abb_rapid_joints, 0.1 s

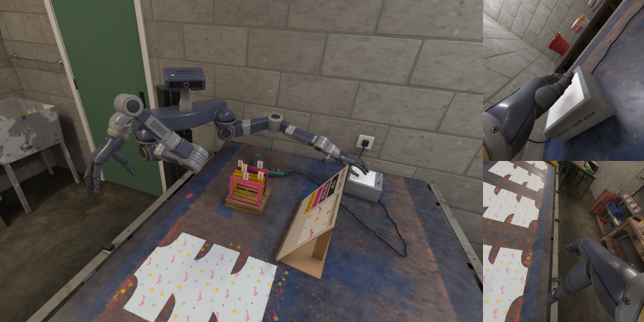R joints -8 107 37 86 -97 -109 -1, 388 -440 343, 14 6 -99, 12 -99 -5, 96, tips 15 -12 123, 21 106 124, 4 106 125, -13 107 122, -28 104 102. L joints 60 94 -100 48 60 -31 30, 666 635 100, 25 39 -89, -86 -34 -39, 20, tips 69 -88 86, 30 -118 116, 6 -127 123, -20 -119 117, -44 -101 101. Torso joints 449. Base. Camera 1091 -543 790, -64 57 -51, 64 77 5
T_ROB_R: MoveAbsJ [-8.4,106.6,36.9,85.7,-96.8,-108.6,-1.4], vmax, fine, tool0;
T_ROB_R: g_MoveTo 96.0;
T_ROB_R: Set_thumb [14.9,-12.1,123.0];
T_ROB_R: Set_index [21.1,105.7,124.2];
T_ROB_R: Set_middle [3.9,106.3,125.3];
T_ROB_R: Set_ring [-12.5,106.7,121.6];
T_ROB_R: Set_little [-28.1,104.4,102.2];
T_ROB_L: MoveAbsJ [60.3,94.1,-100.5,47.9,59.9,-31.3,30.5], vmax, fine, tool0;
T_ROB_L: g_MoveTo 19.7;
T_ROB_L: Set_thumb [68.7,-87.8,86.2];
T_ROB_L: Set_index [30.2,-118.2,116.2];
T_ROB_L: Set_middle [5.7,-126.8,122.8];
T_ROB_L: Set_ring [-19.9,-119.5,117.4];
T_ROB_L: Set_little [-43.5,-100.5,101.4];
Set_torso [449.2];
Set_base [0.0,0.0,0.0];

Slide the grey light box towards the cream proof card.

T_ROB_R: MoveAbsJ [-8.2,107.1,36.8,85.1,-96.9,-108.8,-1.3], vmax, fine, tool0;
T_ROB_R: Set_thumb [14.9,-12.0,123.1];
T_ROB_L: MoveAbsJ [61.6,94.0,-99.6,46.6,64.8,-30.0,33.2], vmax, fine, tool0;
T_ROB_L: g_MoveTo 19.5;
T_ROB_L: Set_thumb [68.7,-87.8,86.1];
T_ROB_L: Set_index [30.2,-118.4,116.2];
T_ROB_L: Set_middle [5.9,-126.7,122.9];
T_ROB_L: Set_ring [-19.0,-118.8,117.0];
T_ROB_L: Set_little [-43.6,-100.6,101.4];
Set_torso [446.0];
